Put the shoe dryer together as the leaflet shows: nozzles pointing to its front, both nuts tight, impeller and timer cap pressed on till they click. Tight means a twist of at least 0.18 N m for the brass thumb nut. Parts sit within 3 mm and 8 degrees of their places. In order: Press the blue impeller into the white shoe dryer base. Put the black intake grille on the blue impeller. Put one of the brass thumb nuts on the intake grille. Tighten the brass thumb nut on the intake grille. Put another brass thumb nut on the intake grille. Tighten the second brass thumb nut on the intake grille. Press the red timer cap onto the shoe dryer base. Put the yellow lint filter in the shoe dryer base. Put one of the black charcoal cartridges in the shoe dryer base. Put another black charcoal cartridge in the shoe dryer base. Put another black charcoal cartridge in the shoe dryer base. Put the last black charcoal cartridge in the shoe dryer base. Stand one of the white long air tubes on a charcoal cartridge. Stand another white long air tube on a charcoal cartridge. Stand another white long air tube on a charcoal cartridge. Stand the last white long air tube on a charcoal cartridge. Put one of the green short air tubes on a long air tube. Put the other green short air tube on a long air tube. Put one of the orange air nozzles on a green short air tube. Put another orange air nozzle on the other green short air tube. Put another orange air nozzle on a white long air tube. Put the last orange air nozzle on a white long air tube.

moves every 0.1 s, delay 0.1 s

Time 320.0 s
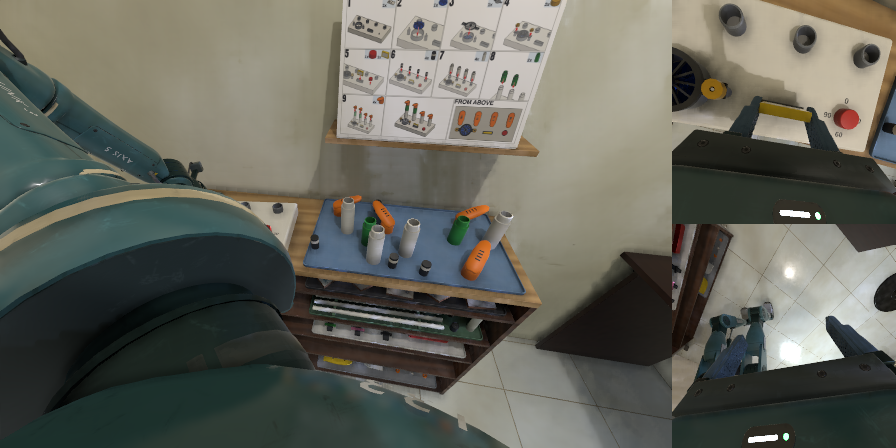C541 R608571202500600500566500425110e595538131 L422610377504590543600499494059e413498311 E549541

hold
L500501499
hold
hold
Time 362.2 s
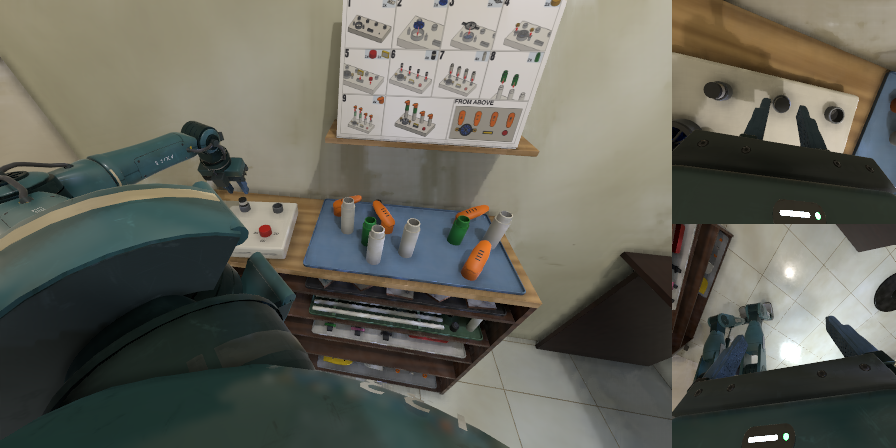C541 R608571202500600500566500425110e595538133 L427601405504591541600499494037e400548313 E549541

B529524499
B531525499
L500500500 B527522499
B518515500
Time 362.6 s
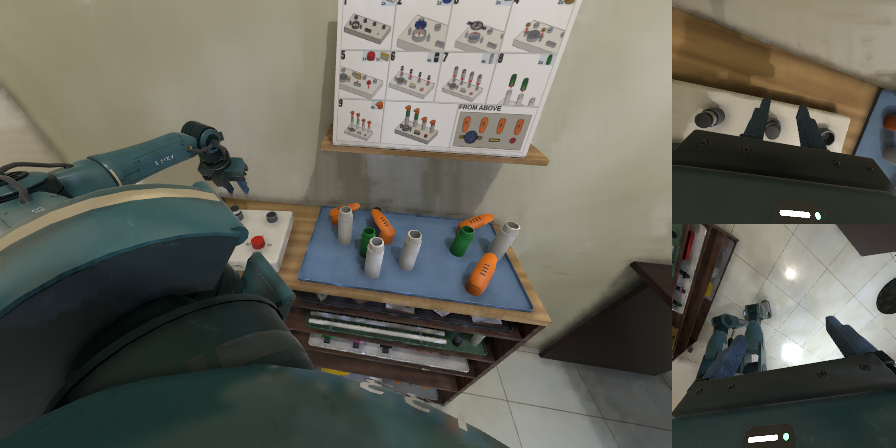C541 R608571202500600500566500425110e595538131 L427601404504591540600499494037e399548311 E549541

hold
hold
hold
hold
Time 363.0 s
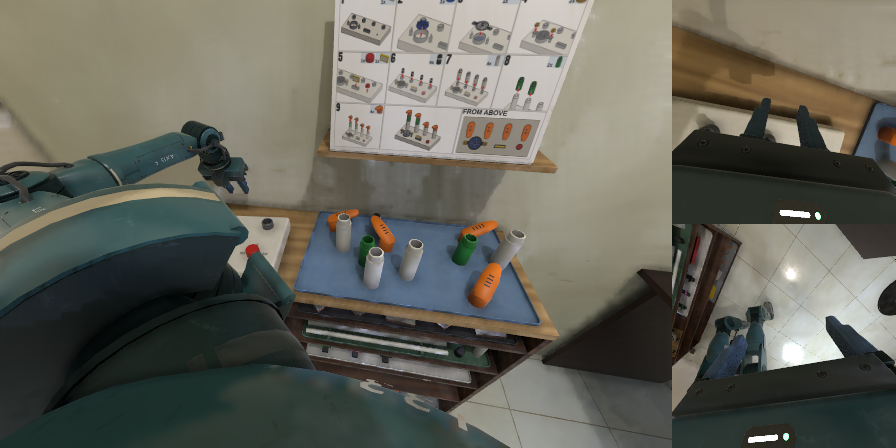C541 R608571202500600500566500425110e595538132 L427601405504591541600499494037e399548311 E549541

hold
hold
hold
L509496496501499500508
